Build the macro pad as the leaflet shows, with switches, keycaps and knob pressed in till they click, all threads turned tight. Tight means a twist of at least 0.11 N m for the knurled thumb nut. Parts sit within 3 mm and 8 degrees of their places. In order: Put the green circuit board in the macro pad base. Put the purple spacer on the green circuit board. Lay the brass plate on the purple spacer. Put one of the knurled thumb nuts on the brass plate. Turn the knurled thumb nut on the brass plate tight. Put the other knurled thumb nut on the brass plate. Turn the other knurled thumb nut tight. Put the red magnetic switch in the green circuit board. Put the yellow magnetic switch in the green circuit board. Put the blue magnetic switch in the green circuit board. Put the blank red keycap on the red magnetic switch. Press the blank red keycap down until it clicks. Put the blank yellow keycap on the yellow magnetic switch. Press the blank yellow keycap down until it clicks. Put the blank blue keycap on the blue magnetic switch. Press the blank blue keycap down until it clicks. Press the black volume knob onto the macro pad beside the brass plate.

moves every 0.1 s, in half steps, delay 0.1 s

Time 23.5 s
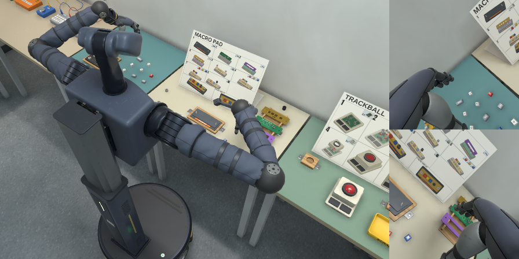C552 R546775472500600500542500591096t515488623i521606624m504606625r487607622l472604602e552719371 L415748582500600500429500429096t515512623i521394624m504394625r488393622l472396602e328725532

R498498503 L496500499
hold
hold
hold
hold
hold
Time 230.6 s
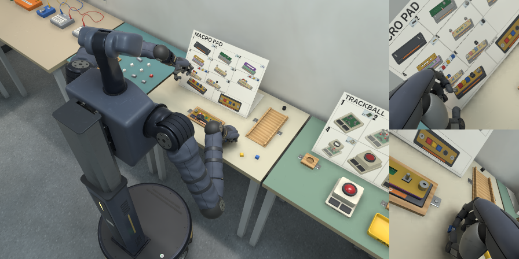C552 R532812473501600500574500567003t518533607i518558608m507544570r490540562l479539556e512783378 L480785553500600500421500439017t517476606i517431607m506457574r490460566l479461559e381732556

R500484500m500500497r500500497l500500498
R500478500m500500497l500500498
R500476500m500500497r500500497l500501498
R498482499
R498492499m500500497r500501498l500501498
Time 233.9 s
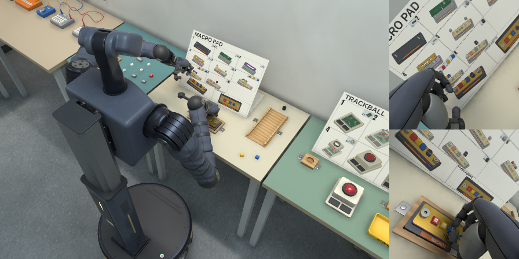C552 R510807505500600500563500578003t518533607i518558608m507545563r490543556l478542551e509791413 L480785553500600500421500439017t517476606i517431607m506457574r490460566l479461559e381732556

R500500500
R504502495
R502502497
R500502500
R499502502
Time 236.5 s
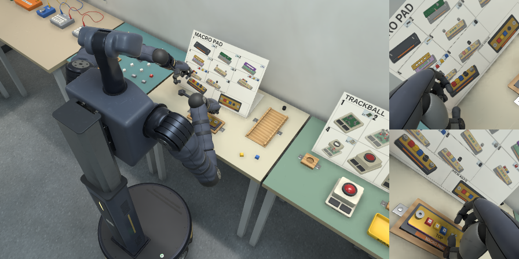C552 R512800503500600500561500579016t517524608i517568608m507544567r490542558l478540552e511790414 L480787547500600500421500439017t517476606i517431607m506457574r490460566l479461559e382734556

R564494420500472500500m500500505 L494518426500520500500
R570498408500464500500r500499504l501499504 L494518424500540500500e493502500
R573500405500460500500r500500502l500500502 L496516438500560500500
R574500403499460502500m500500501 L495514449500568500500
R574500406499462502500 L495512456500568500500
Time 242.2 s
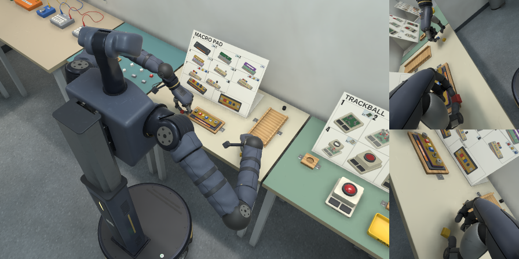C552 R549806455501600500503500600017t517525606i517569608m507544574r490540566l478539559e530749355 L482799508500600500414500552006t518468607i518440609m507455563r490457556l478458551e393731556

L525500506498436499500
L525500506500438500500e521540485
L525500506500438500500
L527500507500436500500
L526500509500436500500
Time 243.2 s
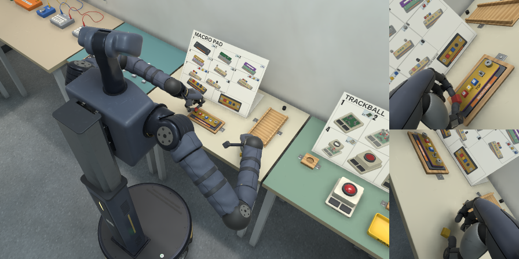C552 R549806455501600500503500600017t517525606i517569608m507544574r490540566l478539559e530749355 L496799512500600499420500440006t518468607i518440609m507455563r490457556l478458551e411752546

L518526506502462501500
L509532502500482500500
L502520501501494498500
hold
hold
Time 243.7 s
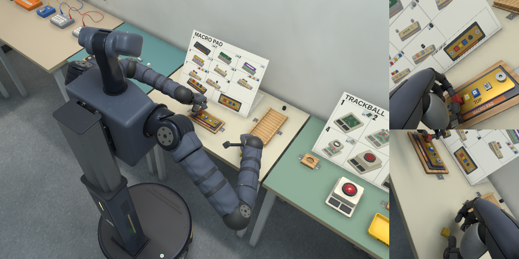C552 R549806455501600500503500600017t517525606i517569608m507544574r490540566l478539559e530749355 L501805513500600500442500418006t518468607i518440609m507455563r490457556l478458551e419758539

hold
L498502499
hold
L498504499
L500504500
L500506500
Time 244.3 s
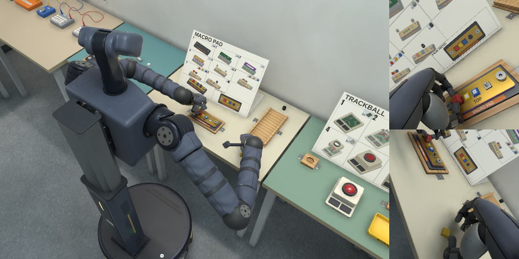C552 R549806455501600500503500600017t517525606i517569608m507544574r490540566l478539559e530749355 L500805513500600500442500419006t518468607i518440609m507455563r490457556l478458551e419758539

L500506500
L500504500
hold
hold
Lt500493497i502509495
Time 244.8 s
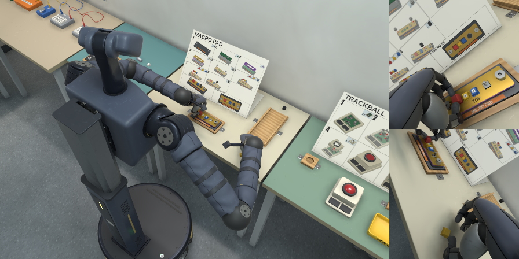C552 R549806455501600500503500600017t517525606i517569608m507544574r490540566l478539559e530749355 L500806513500600500442500419006t518468607i518440609m507455563r490457556l478458551e419758538

L500498500t500498499i501503499
L500496500t500501500i500499500
L500492500t500503500i499498500
L498488499t500504500i499496500
L497486498t500504500i499496500
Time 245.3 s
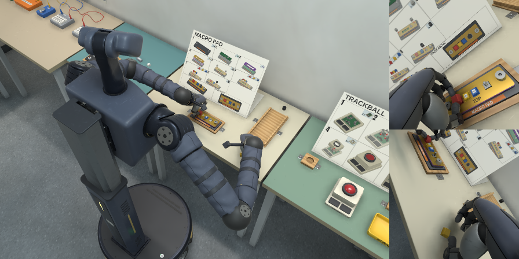C552 R549806455501600500503500600017t517525606i517569608m507544574r490540566l478539559e530749355 L500806513500600500442500419007t518469607i519440609m507455563r490457556l478458551e419758539

L491490486t500501500i499496500m500501505r500502503l500501501
L485496474i500498499m500501506r500502506l501502505
L488504479i500499499m500500506r500501505l500502504
L494508491m500500506r500500503l501502506
L500510497m500501505r500500502
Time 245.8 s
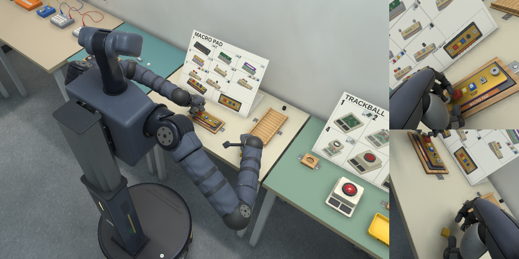C552 R549806455501600500503500600017t517525606i517569608m507544574r490540566l478539559e530749355 L498804509500600500442500419012t518472607i518435608m507456568r490459561l478460554e419759538

L500510500m500501504r500500502l501500504
L500512500r500500502l500500502e503498500
L500516500499500502500r500500502
L498518499r500500502
L498520499
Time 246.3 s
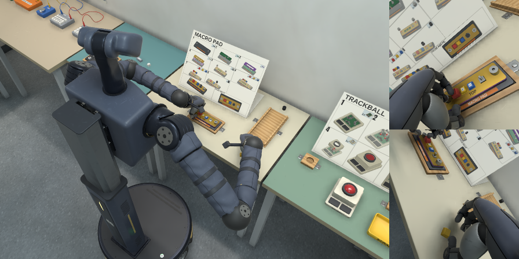C552 R549806455501600500503500600017t517525606i517569608m507544574r490540566l478539559e530749355 L498805509501600500442501418010t518472607i518436606m507457574r490459564l479461559e419759538

Li499498503r500500501
Li499497504
Li499497505
Li499496506
hold
L497518498
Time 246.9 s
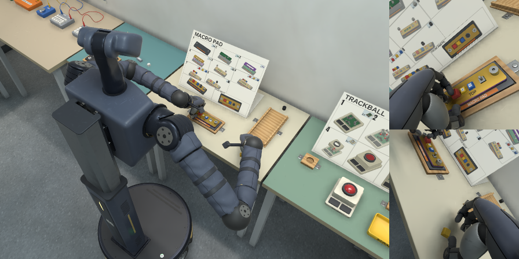C552 R549806455501600500503500600017t517525606i517569608m507544574r490540566l478539559e530749355 L498805509502600501442502418010t518472607i518437606m507457574r490459565l479461559e419759538

R502502501t501502501i500498500 L497518498t499503499i498491505
R503516502t500502500i500497499 L497510498t499504500i498489506r500500501
R505530504500498500500i500498500 L497498498t499504500i497488506
R505534504t500502499i500498499 L499478504i498488505
R502530501t501500500i500501500 L498460513500498503500i498490503
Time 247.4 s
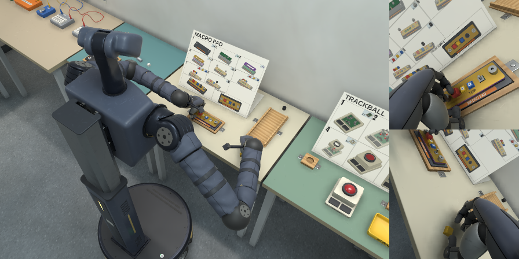C552 R550810455501600500502500600014t517527606i517567608m507544574r490540566l478539559e530750355 L498804508501600500442501419018t517476607i516429610m507457574r490459566l479461559e419759538

R500518500t500499500i500501500 L489454529499496502500i500500499
L477460548499494502500i501506497e473472530
L467466575500490500500i501507497e453470537
L461470598500486500500e437470538
L456472607500486500500i500502499e430470535
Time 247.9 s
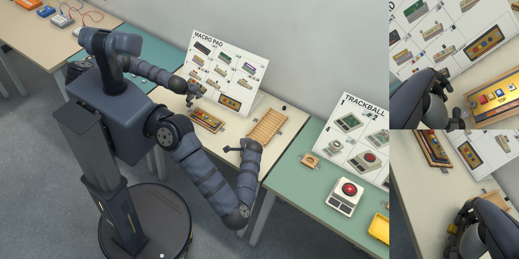C552 R550813455501600500502500600015t517526606i517568608m507544574r490540566l478539559e529752356 L493793522500600500447500415018t517476607i517430609m507457574r490459566l479461559e413753544

L457470605500488500500e429468532
L460472595500492500500e434470526
L466476584e441472519
L473482567
L479486549
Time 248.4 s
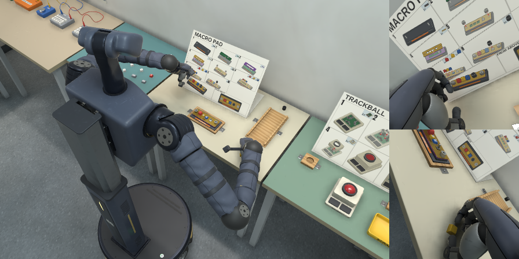C552 R550813455501600500502500600015t517526606i517568608m507544574r490540566l478539559e529752356 L482786548500600500454500411018t517476607i517431608m507457574r490459566l479461559e395745552

L487492528
hold
hold
hold
L500500500
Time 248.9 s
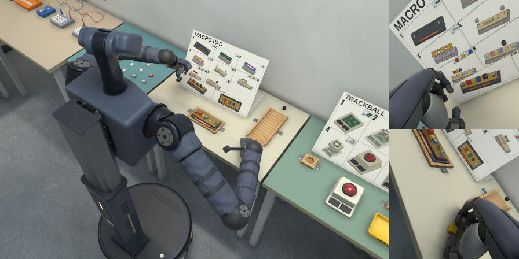C552 R550813455501600500502500600015t517526606i517568608m507544574r490540566l478539559e529752356 L480785553500600500454500411018t517476607i517431608m507457574r490459566l479461559e390743553

Rt500503500i500497500
Rt501504500i501495500
Rt501504500
Rt500503500i500495500
Ri500495500
Rt500502500i500495500
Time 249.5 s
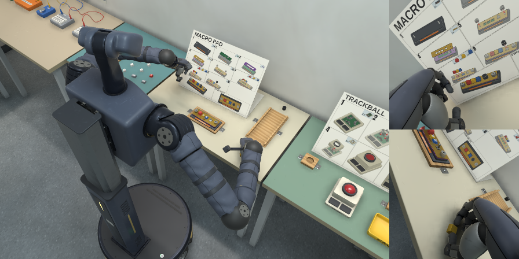C552 R550813455501600500502500600007t518531606i518562608m507544574r490540566l478539559e529752356 L480785553500600500454500411018t517476607i517431608m507457574r490459566l479461559e390743553

Rt500502500i501495500
Rt500499500i500499500
Rt501503498i501496497m500500499r500500499l501500499
Rt501507496i501493495m500500497r500500497l501500497
Rt501509496i502492495
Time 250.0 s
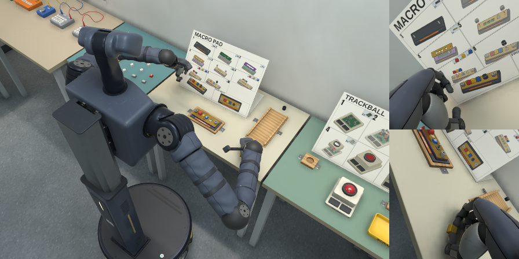C552 R550813455501600500502500600005t518531606i518559608m507544574r490540565l479539559e529752356 L480785553500600500454500411018t517476607i517431608m507457574r490459566l479461559e390743553

Rt500509496i502490495m500500497r500500497
R500496500i502489495m500500497r500500497l500500498
R500490500m500500497l500500498
R500484500m500500497r500500497l500501498
R500478500m500500497r500500497l501501498
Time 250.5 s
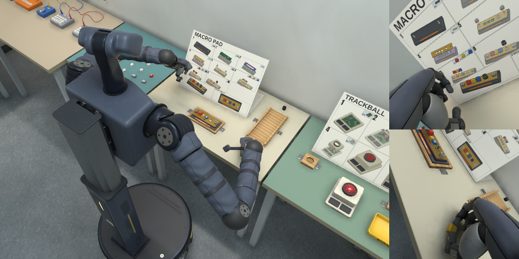C552 R550812455501600500502500600005t518532607i518560609m507544569r490540561l479540555e529751356 L480785553500600500454500411018t517476607i517431608m507457574r490459566l479461559e390743553

R499476502
R497484500m500500497r500501498l500501498
hold
hold
R500500500m500501498r499501499l500501499
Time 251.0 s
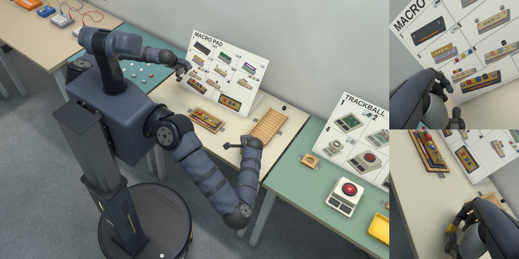C552 R550808455501600500502500600005t518532607i518559609m507544564r490541558l479541552e530749355 L480785553500600500454500411018t517476607i517431608m507457574r490459566l479461559e390743553

R500496500
R499476502
R495456506499502502500r500501499l500500499 L500500500
R481456523500508500500e509502512
R464468543500512500500e513522527
R445484564500518500500e512552551
